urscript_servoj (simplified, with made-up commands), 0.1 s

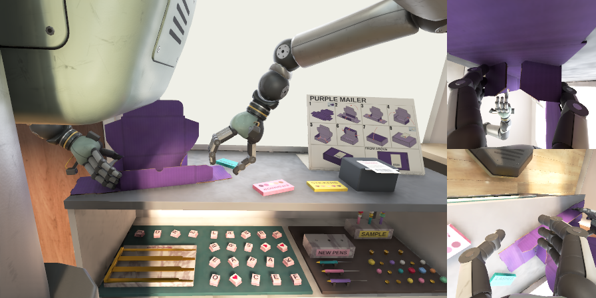R joints 86 64 -103 114 -55 12 45, 446 -201 815, -3 49 -87, -8 87 49, 58, tips 0 -38 145, 23 37 147, 0 37 147, -23 36 146. L joints 78 50 -118 91 -11 31 -40, 521 106 757, 3 -83 -56, 100 2 2, 123, tips 0 73 145, 23 -63 148, 0 -68 147, -23 -74 145. Torso joints 672. Base. Camera -163 -166 1029, 96 -4 -28, -4 -100 4
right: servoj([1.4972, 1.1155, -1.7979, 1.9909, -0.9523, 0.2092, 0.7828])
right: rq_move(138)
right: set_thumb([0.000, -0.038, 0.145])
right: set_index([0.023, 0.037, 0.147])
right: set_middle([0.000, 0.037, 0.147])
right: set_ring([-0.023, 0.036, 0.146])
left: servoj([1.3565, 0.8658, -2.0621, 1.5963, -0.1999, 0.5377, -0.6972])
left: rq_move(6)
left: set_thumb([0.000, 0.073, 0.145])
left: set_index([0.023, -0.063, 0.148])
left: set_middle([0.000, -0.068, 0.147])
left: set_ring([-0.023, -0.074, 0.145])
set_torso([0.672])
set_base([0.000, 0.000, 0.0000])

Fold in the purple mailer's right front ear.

right: servoj([1.5566, 1.0134, -1.8183, 1.9652, -1.0095, 0.2231, 0.5883])
right: rq_move(174)
right: set_thumb([0.000, -0.028, 0.145])
right: set_index([0.023, 0.027, 0.147])
right: set_middle([0.000, 0.027, 0.147])
right: set_ring([-0.023, 0.026, 0.146])
left: servoj([1.3538, 0.8659, -2.0635, 1.5979, -0.1978, 0.5337, -0.7008])
left: rq_move(36)
left: set_thumb([0.000, 0.063, 0.148])
left: set_index([0.023, -0.058, 0.149])
left: set_middle([0.000, -0.065, 0.148])
left: set_ring([-0.023, -0.064, 0.148])
set_torso([0.671])
